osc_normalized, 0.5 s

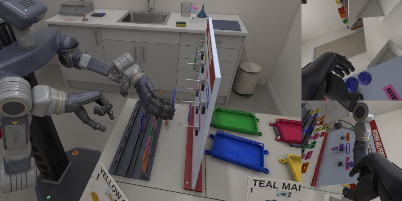R 497 -320 383, 60 0 -80, 30 93 23, 16, tips 15 25 125, 15 68 126, 7 44 74, -10 41 66, -21 39 60. L 670 -194 352, 93 0 -38, 0 100 0, 54, tips 15 -10 125, 21 -79 126, 4 -78 125, -13 -78 121, -27 -77 109. Base. Camera 705 -726 788, -15 78 -60, 98 18 0

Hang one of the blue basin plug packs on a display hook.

[0.000, 0.000, 0.000, 0.000, 0.000, 0.000, 0.67, 0.000, 0.000, 0.000, 0.000, 0.000, 0.000, 0.000, 0.000, 0.000, 0.000, 0.000, 0.000, 0.000, 0.000, 0.000, 0.047, -0.004, -0.002, 0.006, -0.007, -0.007, -0.04, 0.000, 0.000, 0.000, 0.000, 0.000, 0.000, 0.000, 0.000, 0.000, 0.000, 0.000, 0.000, 0.000, 0.000, 0.000, 0.000, 0.000, 0.000]
